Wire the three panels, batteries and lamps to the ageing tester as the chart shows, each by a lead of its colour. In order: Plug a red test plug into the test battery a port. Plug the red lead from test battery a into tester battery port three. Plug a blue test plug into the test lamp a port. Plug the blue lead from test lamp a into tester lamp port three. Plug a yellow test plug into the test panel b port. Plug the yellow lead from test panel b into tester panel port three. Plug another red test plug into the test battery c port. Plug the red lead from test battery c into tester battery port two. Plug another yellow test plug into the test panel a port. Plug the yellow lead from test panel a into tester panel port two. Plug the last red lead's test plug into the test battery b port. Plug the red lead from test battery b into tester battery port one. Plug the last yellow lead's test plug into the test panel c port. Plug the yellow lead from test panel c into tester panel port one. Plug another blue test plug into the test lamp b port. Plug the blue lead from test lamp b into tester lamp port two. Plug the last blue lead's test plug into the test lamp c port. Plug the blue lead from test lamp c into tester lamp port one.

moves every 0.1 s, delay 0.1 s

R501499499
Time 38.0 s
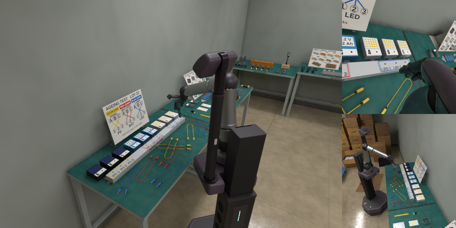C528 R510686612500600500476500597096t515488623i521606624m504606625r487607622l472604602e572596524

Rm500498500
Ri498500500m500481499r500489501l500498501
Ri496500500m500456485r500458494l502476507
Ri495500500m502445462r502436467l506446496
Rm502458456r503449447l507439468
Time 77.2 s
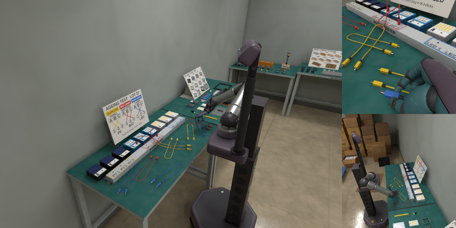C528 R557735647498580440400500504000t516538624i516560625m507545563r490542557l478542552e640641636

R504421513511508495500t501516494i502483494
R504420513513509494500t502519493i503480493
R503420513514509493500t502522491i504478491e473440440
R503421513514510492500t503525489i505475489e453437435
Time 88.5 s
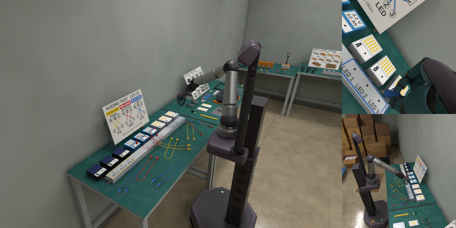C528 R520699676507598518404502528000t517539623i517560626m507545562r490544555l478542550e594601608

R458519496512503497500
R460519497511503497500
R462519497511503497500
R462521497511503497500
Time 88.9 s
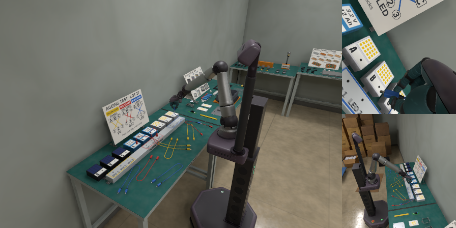C528 R504708674512594532405501532000t517539623i517560626m507545562r490544555l478542550e575602605

R461526497511503496500
R460530497511503496500
R461534497511503496500
R463540497511502496500
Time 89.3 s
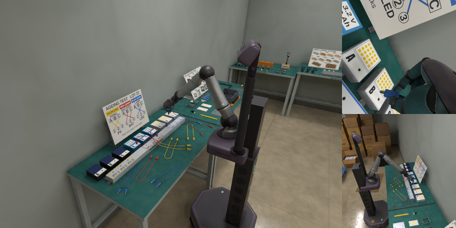C528 R491717673517589542406501535000t517539623i517560626m507545562r490544555l478542550e552608596

R469544498509502497500
R477538499506501498500
R486528500t501513496
R494515500t500508498i500490497
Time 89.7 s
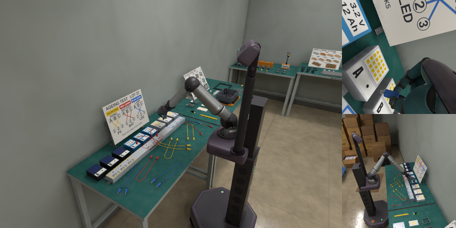C528 R480730672521584550407501538000t517539623i517560626m507545562r490544555l478542550e530623584

Rt500505499i500493498r500499500l501500501
Rm500500501r500499501
hold
Rm500500502r500500501
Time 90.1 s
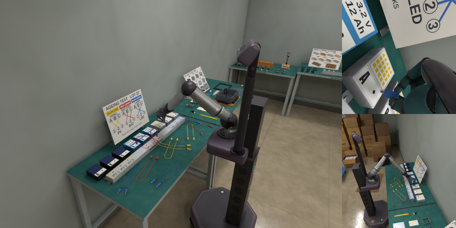C528 R478734672521584551407500538000t517537624i516560626m507545562r490543556l478542551e526627583

hold
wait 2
R503499501
hold
hold
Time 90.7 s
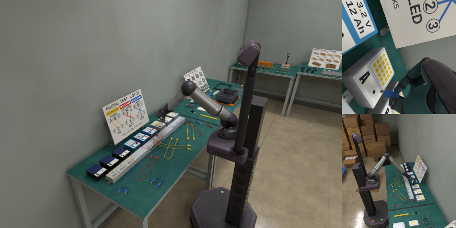C528 R479734672521584551407500538000t517537624i516560626m507545564r490543557l478542551e526627583

hold
R502505499
R502510498
R502512499
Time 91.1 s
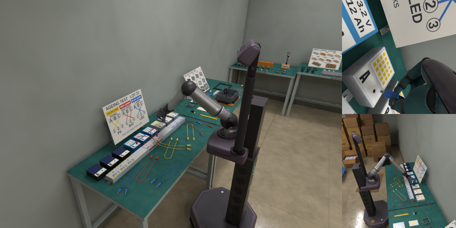C528 R479735672521584551407500538000t517537624i516560626m507545564r490543557l478542551e526627583

R501510502i501494498r500499501l500499501
R501508504
R501507505m500499501
R501504502497500502500t500506498
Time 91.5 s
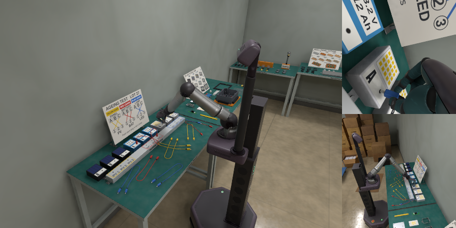C528 R479738672521584551407500538000t517537624i516560626m507545564r490542558l478541552e525630584

R500501498494500503500
R500499495492500504500i501493498
R499499493492500504500t502508498i501492498m500500499
R499499493492500504500t502509497i501490497m500501499r500501499
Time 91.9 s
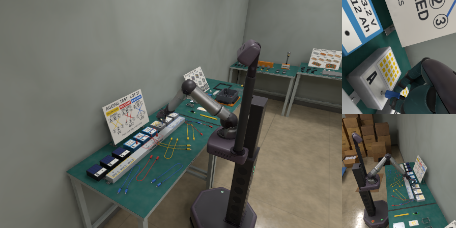C528 R479739672519587546407500538000t516537624i516560625m507544565r490542558l478541552e527628589

R499500493492500504500t502510497i501489497m500501498l500501499
R500499495t502511496i502488496r500501498
R501500497496500501500t502512495i502486495
hold
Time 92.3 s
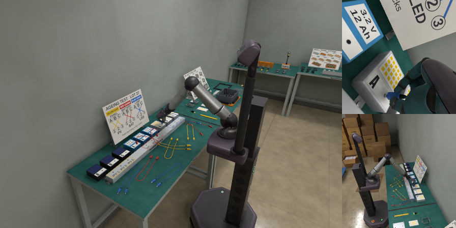C528 R478739670516591539408500538000t516538624i515560626m507545563r490543557l478542551e532624595

hold
Rt502513496i502487496
hold
Rt503521492i504480492l501500500
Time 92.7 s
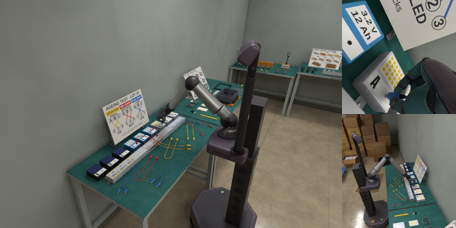C528 R478739669516591538407500538000t516538624i516559625m507545563r490543556l478542551e533624597

R501501500t504529486i506470486
Ri506469485
R501502500t504529485i505469484
R502502501
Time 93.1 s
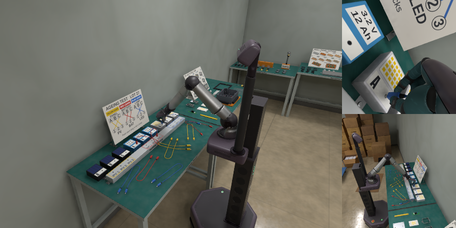C528 R478739670516591538407500538000t516539624i516560625m507545563r490543556l478542551e533624597

R502504501
R503506501
R503509500
R504511500
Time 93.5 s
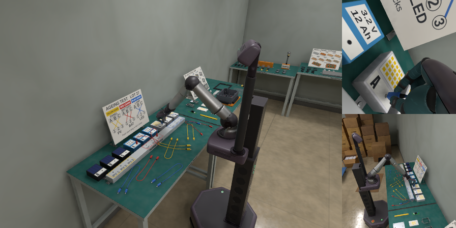C528 R478739670516591538407500538000t516539623i516560625m507545563r490543556l478542551e533624597

R505512500
R505513500
R506513500
R505510500
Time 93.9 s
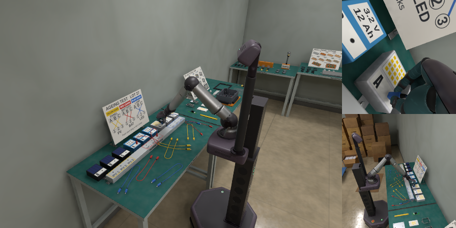C528 R478741670515591538407500538000t516540623i516560625m507545563r490543556l478542551e532625597

Rt503528486i506469484
R505510500499500499500
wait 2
R502503500
R500498500
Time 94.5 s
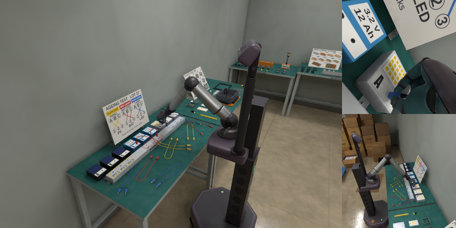C528 R478741670514591538407499538000t515540623i516560625m507545563r490543556l478542551e532625597

R500497500
R500497500t502522491i504475490
Rt500508497i501491497
Rt499499500i499501500
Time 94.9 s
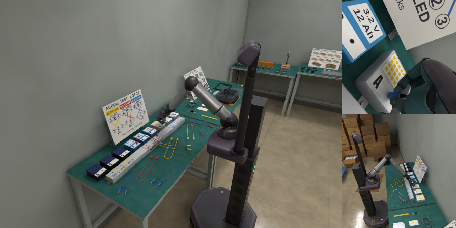C528 R478741670516591538407500538000t516539623i517560625m507545563r490543556l478542551e532625597

Rt499497500i498503500
R501499500t499496500i499505500
Rt499491500i499506499m500498503r500498503l501498502
R501499500i500504499m500499504r500497504l501497503
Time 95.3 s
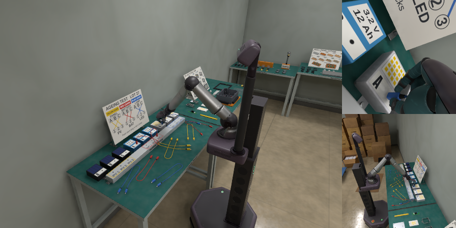C528 R478740670516591538407501538003t515536624i515563626m507545563r490543556l478542551e532625597

R499496497i500501500m499499508r500499505l500499504
R497492492r500499503l500499503
R495484485m500500503
R493475481m500500502r500500502l500500502
